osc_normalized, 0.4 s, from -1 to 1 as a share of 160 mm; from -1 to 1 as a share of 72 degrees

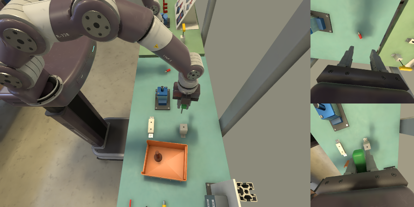R 555 -149 1056, -1 0 -100, 99 -11 -1, 24. L 463 258 1049, 19 3 -98, 1 100 3, 50. Base. Camera 479 -482 1602, -7 53 -85, 100 4 -6

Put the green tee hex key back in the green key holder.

[0.083, -0.209, -0.297, 0.001, -0.002, 0.054, 1.00, 0.001, -0.005, 0.001, 0.000, 0.000, 0.000, -0.07, 0.000, 0.000, 0.000]
